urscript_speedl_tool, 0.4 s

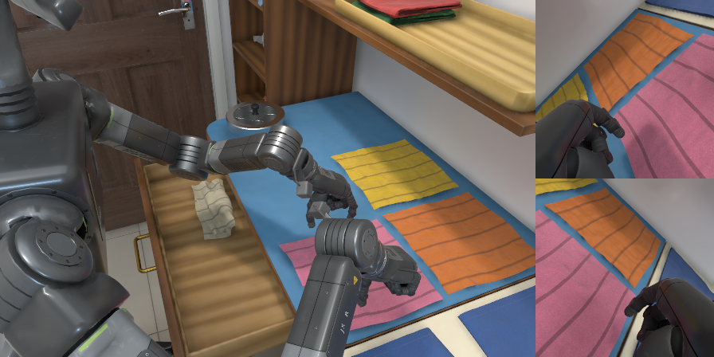R 190 634 485, 2 100 1, 89 -2 45, 49, tips 15 3 125, 15 90 126, 7 44 74, -10 40 66, -21 40 59. L 120 635 676, 2 100 0, -98 2 -20, 49, tips 15 -3 124, 15 -90 125, 6 -44 74, -10 -40 66, -21 -39 60. Base. Camera 1470, -2 61 79, 100 3 0

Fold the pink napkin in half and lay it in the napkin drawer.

speedl(in_tool([0.007, 0.024, 0.088, 0.00, 0.00, -0.02]), a=5) # right
rq_move(124) # right
set_thumb([0.000, 0.000, 0.000]) # right
set_index([0.000, 0.000, 0.000]) # right
set_middle([0.000, 0.000, 0.000]) # right
set_ring([0.000, 0.000, 0.000]) # right
set_little([0.000, 0.000, 0.000]) # right
speedl(in_tool([-0.011, -0.025, 0.086, 0.00, 0.00, 0.00]), a=5) # left
rq_move(124) # left
set_thumb([0.000, 0.000, 0.000]) # left
set_index([0.000, 0.000, 0.000]) # left
set_middle([0.000, 0.000, 0.000]) # left
set_ring([0.000, 0.000, 0.000]) # left
set_little([0.000, 0.000, 0.000]) # left
set_base([0.000, 0.000, 0.000])
